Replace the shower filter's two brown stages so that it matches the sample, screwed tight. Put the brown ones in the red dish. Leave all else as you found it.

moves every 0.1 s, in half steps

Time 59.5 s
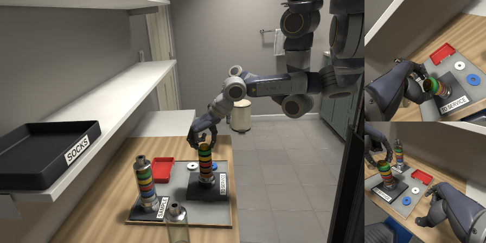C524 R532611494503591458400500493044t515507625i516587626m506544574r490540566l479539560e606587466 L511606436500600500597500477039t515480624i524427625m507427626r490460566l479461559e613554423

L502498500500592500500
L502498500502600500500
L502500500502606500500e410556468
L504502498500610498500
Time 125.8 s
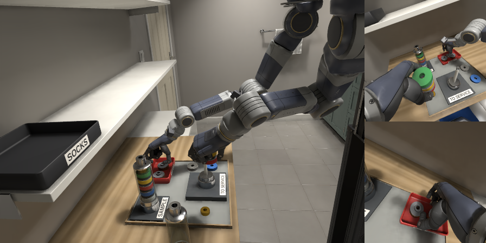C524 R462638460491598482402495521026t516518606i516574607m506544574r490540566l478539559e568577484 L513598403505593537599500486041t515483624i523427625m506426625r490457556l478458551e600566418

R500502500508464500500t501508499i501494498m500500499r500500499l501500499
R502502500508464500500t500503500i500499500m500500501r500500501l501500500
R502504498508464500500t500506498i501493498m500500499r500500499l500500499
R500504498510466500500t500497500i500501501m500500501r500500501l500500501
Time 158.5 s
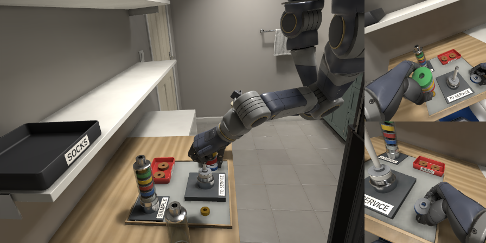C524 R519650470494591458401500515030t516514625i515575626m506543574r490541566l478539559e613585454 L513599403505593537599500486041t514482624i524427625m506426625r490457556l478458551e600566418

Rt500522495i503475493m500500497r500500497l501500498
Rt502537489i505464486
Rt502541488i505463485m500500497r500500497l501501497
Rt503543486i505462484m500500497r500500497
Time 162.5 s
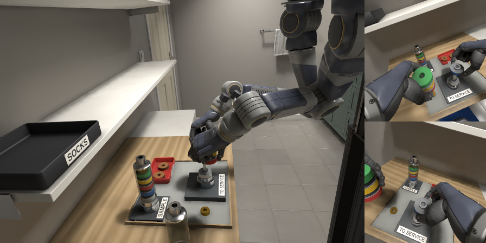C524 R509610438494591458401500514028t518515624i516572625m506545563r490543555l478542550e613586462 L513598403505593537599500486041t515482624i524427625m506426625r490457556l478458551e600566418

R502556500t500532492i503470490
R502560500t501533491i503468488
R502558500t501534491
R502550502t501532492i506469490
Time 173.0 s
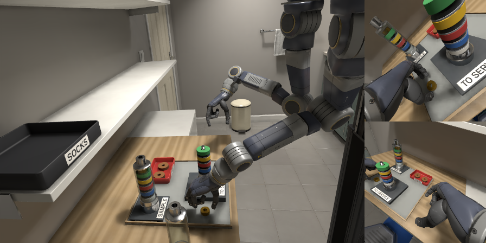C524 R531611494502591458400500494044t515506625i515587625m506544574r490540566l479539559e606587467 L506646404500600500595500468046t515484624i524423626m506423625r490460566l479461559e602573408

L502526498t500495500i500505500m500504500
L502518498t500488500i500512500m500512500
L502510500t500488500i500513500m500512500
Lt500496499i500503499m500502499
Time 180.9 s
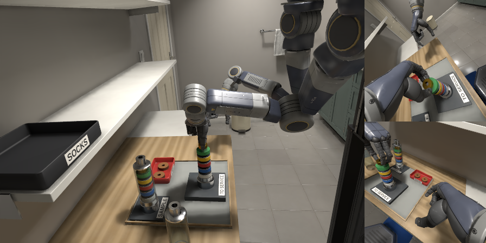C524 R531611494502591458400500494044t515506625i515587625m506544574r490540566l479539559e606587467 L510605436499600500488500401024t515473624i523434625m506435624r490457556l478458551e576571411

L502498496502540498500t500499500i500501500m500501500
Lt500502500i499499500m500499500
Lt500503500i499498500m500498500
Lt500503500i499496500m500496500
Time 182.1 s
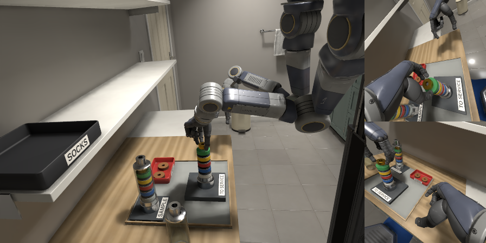C524 R531611494502591458400500494044t515506625i515587625m506544574r490540566l479539559e606587466 L510605436500600500537500407038t515480624i524427625m506427625r490459563l478460557e593573410

L500500498500392498500l500500501e592468518
L500500500500396498500r500501502
L502500500498400500500l501500501
L504500500498406500500
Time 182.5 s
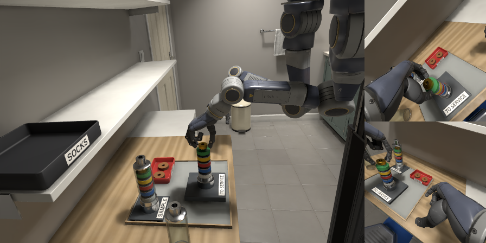C524 R531611494502591458400500494044t515506625i515587625m506544574r490540566l479539559e606587467 L510605435501600501596500473038t516480624i524427625m506427625r490460566l478460559e610563417

L504498502500412500500
L502498502500412500500l500501501
L500498500498410498500
L498498498498408498500
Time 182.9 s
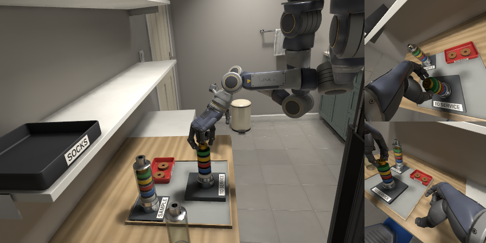C524 R531611494502591458400500494044t515506625i515587625m506544574r490540566l479539559e606587467 L511605436501600501592499539038t516480624i524427625m506427625r490460566l479461560e611551426

L498498498500400500500
L500498498500394502500e418466540
L500496498500392500500
L500496498500390500500
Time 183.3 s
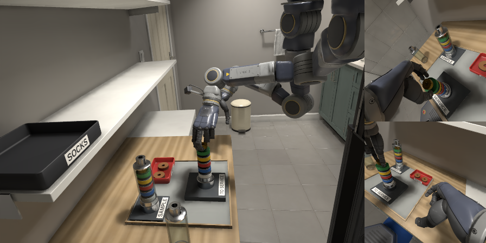C524 R531611494502591458400500494044t515506625i515587625m506544574r490540566l479539559e606587466 L510605436500600501537499593038t516480624i524427625m506427625r490460566l479461560e594545433

L500498496500390500500e380456518
L500500496502390500500
L500500496502390498500
L502498496502398498500t499496500i500505500m500503500e400464486
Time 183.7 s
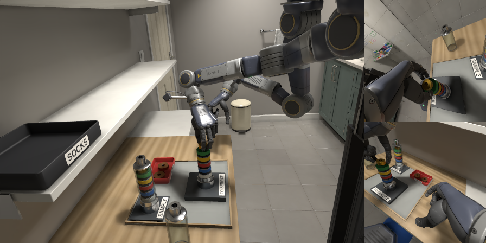C524 R531611494502591458400500494044t515506625i515587625m506544574r490540566l479539559e606587466 L510605436499600500455500589038t516480624i524427625m506427625r490460566l479461560e569536434

L504498498502438498500t499490500m500510500
L504500500502480500500i500505500
Lt500496500i500505500m500504500
Lt500499500i500501500m500501500
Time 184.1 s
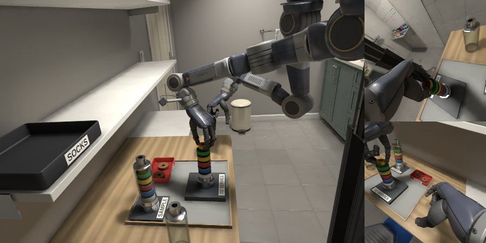C524 R531611494502591458400500494044t515506625i515587625m506544574r490540566l479539559e606588466 L510604436500600500433500574027t515475625i524433626m506432626r490460566l479461560e562533433

Lt501484495i499507498m500508497r500499498l500499499
L502500498502510500500t502470489i498513496m499514494r500500497l501500497
L502500496500548500500t503466487i498515495m499516493
L502500496500588500500t501475491i498511496m500512495r500500497l501500497e576526512
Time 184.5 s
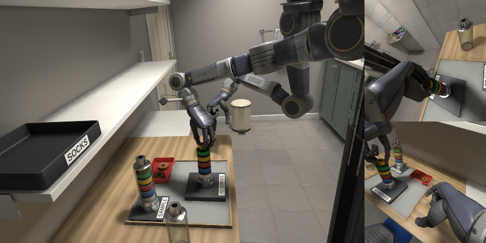C524 R531611494502591458400500494044t515506625i515587625m506544574r490540566l479539559e606588466 L510605436500600501446500584023t515472624i524435625m505433625r491460564l479461557e566535434

L504500496500604502500t502473490i498512496m500514495r500500497l501500497
L504500496500608502500t502470488i498513496m500515494e610540500
L502500496500610500500t502468487i498514496r500500497l500500498
L502500496498610500500t501469488l500500498e608542476
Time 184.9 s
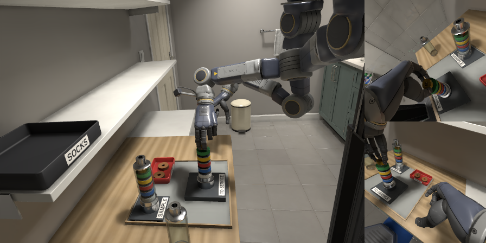C524 R531611494502591458400500494044t515506625i515587625m506544574r490540566l479539559e606587466 L510605436500600501524499597023t516472624i524435625m505434625r491460561l479461555e590543434

L502500496498608502500t501471489i498513496r499500497l500500498
L502500496500608502500t500473490i498512496m500513495r499499498l500499498e588534462
L502502496502604500500t500474490i498511496m500512495
L502502494500596500500t499476492m500511496r500499499e546538460
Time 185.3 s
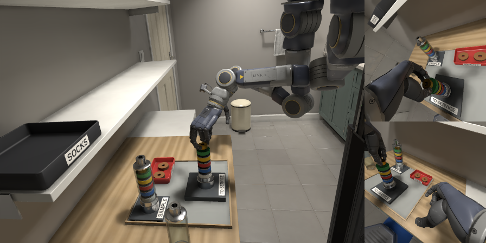C524 R531611494502591458400500494044t515506625i515587625m506544574r490540566l479539559e606587466 L510605436501600501587499549023t516472624i524435625m505434625r490460558l479460552e609550427

L502502494500592502500t499477492i499510497r500499499l500499499e526550456
L502500494500588502500t499476492i499511497
L500500494502588502500t499476491r500499499l500499499
L500500496502594500500
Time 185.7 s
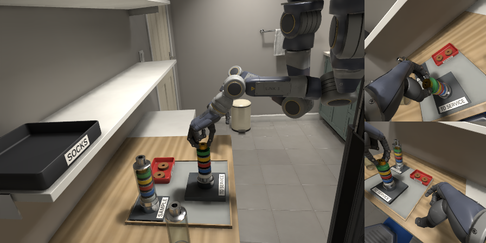C524 R531611494502591458400500494044t515506625i515587625m506544574r490540566l479539559e606588467 L510605436500600500598500482023t516472624i524434625m505434625r490459557l478459551e612561418

L498500496502598500500
L498500496502602500500m501513495r500499499
L498500496502608500500t499474491
L498500498502610500500e396518490
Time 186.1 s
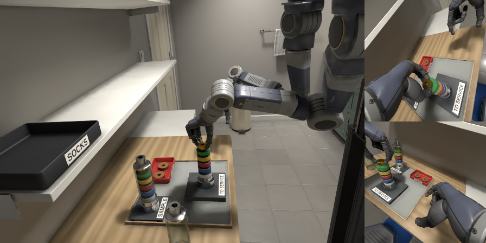C524 R531611494502591458400500494044t515506625i515587625m506544574r490540566l479539559e606588467 L510605436500600499557499418023t515472624i524435625m507434625r490458556l478459551e596573409

L500500498502610500500
L500500498502610500500e394486508
L498500496502602498500t500480494i498508498m499509497
L498498496502562498500t500493498i499503499m500503499
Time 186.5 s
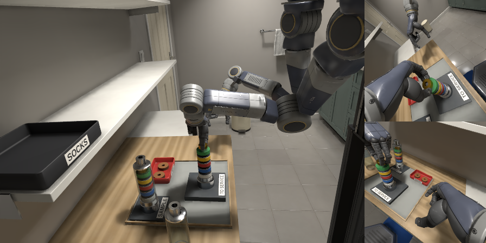C524 R531611494502591458400500494044t515506625i515587625m506544574r490540566l479539559e606587466 L510605436499600499479499402024t515472624i524435625m507433625r490458556l478459551e574571410

Lt500501500i500499500m500499500
Lt499503500i500498500m500498500
Lt499503500i500497500m500497500
L500500498t500504500i500496500m500496500
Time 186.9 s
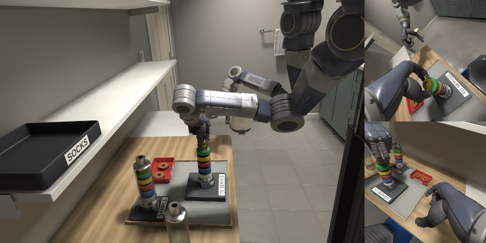C524 R531611494502591458400500494044t515506625i515587625m506544574r490540566l479539559e606587466 L510605436499600500470500405029t515475624i525432625m507431625r490458556l478459551e572571410

Lt500506500i500494500m500495500r500500503l500500503
Lt500504500i499496500m500497500r500501504l500501503
L504498498500466500500r500502507l501502506
L504498500500422500500r500500504l500501503e570514500
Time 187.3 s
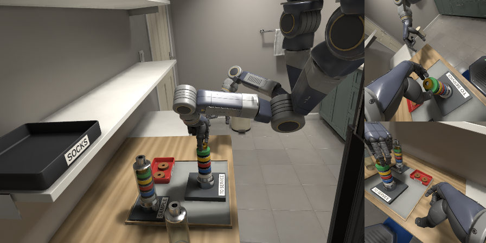C524 R531611494502591458400500494044t515506625i515587625m506544574r490540566l479539559e606587466 L510605436500600500481500402039t515480624i524427625m507426626r490459560l478460554e574572410

L504500498502398500500r500500504
L504498498502392500500r500500502l500500502e602510492
L502498496500392500500
L502500498500392498500r500500502e596478510
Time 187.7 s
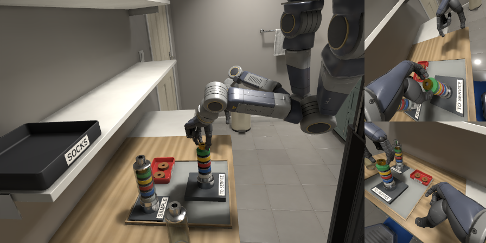C524 R531611494502591458400500494044t515506625i515587625m506544574r490540566l479539559e606587466 L510605436500600500557500418039t515480624i523427625m507426626r490459564l478460558e596574408

L500500498500394498500r500500502l500500502
L502500500500398500500
L502500500498402500500r500501501
L504500502498406498500
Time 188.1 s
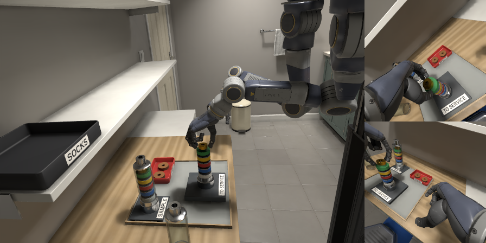C524 R531611494502591458400500494044t515506625i515587625m506544574r490540566l479539559e606587467 L510605436500600501599500483039t515480624i523427625m507426626r490459566l478460559e611562417

L502498502498408500500
L500498500498408500500
L498498500500406500500l501501500
L498496498500400500500
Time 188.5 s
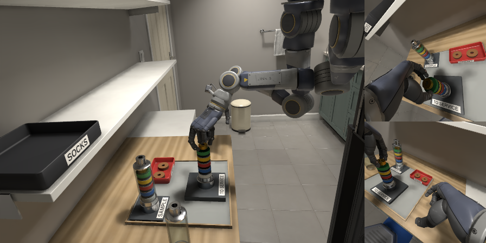C524 R531611494502591458400500494044t515506625i515587625m506544574r490540566l479539559e606587466 L510605436500600501586499551039t515480624i523427625m507426626r490460566l478461560e609552426

L500496498500394500500
L500498498500390500500e404456542
L500498496500390500500
L500498496500390500500
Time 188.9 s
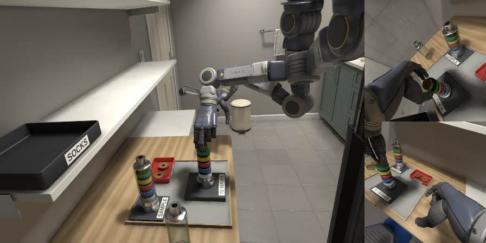C524 R531611494502591458400500494044t515506625i515587625m506544574r490540566l479539559e606587466 L510605436500600501531499595039t515480624i523427625m507426626r490460566l479461560e589544434

L500498496500390498500e380454508
L500498496502392498500
L502498498502394500500t500498500i500502500m500503500
L504500498502428500500t500490500i500510500m500505500
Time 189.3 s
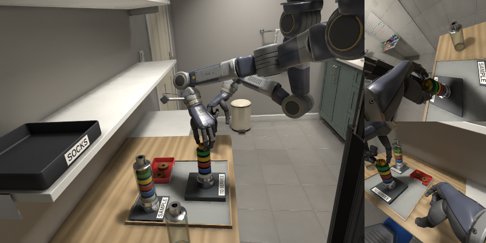C524 R531611494502591458400500494044t515506625i515587625m506544574r490540566l479539559e606587466 L510605436500600500442500581038t515480624i523427625m507427625r490460566l479461560e565535434

Lm500505500
L504500500502496500500t500496500i500505500m500506500
Lt500502500m500506500
Lt501489498i499506499m499505498r500500499
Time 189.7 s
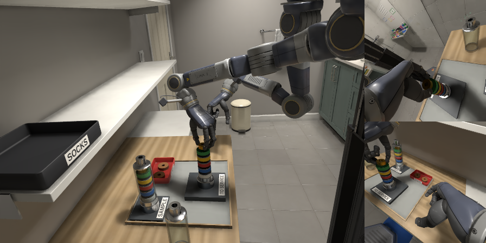C524 R531611494502591458400500494044t515506625i515587625m506544574r490540566l479539559e606587466 L510605436499600500433500574027t515475625i524434625m507432626r490460566l479461560e562535433

L502500498500504500500t502474491i498513496m499511495r500500497l500500498e496492502
L502500498500538500500t503466487i498517494m499514493l501500497
L502500498500582500500t502473490i498513495m500511495r500500497
L504500498500604500500t502472490i498514495m500512495r500500497l501499497e600536510
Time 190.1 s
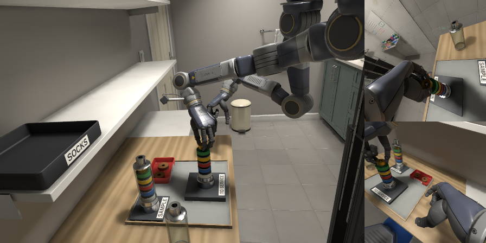C524 R531611494502591458400500494044t515506625i515587625m506544574r490540566l479539559e606587466 L510605436500600500459500591023t515472624i524436625m506433625r491460563l479461557e570537435

L504498498500608500500t503470489i498515495m500513495
L504500496500610500500t503469487i498516494m500514494r500500497l500500498e614542490
L504500496500610502500t502471489i497515495m500513495r500500497l500500498
L502500496500608502500t501473490m500512495l500500498
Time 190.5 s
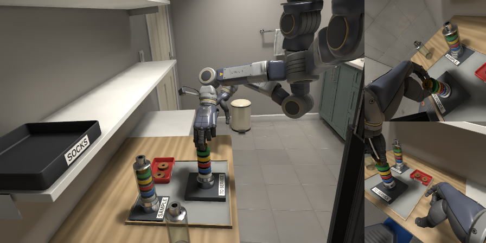C524 R531611494502591458400500494044t515506625i515587625m506544574r490540566l479539559e606588466 L510605436500600501540499592023t516472624i524435625m506433625r491460560l479461554e595546433

L502500496500608500500t501474491i497514496r499499497l500499498e588538460
L504500496500606500500t501475491i498513496m499511496l500499498
L504502494500602502500t500476492e552538456
L502502494500596502500t500477492m499510496r500499499l500499499e530550452
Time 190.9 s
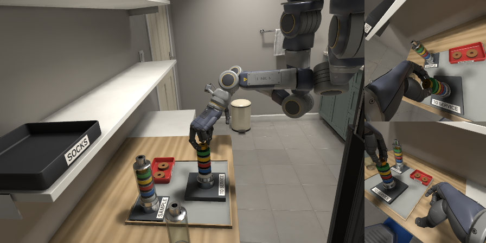C524 R531611494502591458400500494044t515506625i515587625m506544574r490540566l479539559e606587466 L510605436501600500594499534023t516472624i524435625m506433625r490460557l479460552e611554424

L502500494500592502500i498513496m500510496r500498499
L500500494500592500500l500499499
L500500494502594500500e462564450
L498500494502598500500t500476492i498514496m500511496r500499499
